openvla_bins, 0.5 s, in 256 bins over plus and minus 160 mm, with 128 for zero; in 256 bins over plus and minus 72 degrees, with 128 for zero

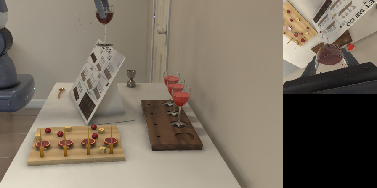R -135 -299 1275, 28 93 26, 17 -31 93, 68. Base. Camera 1348, 3 -95 -31

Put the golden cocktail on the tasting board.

182 155 64 127 138 131 127 128 128 128
